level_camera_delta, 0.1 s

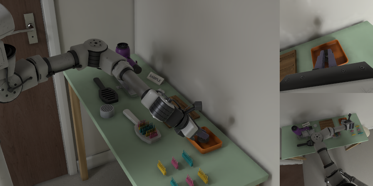R 232 787 951, 71 66 23, 31 0 -95, 12. Base. Camera 829, 0 54 84, 100 0 0

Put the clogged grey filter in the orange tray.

R500506500500500500496 B500500500
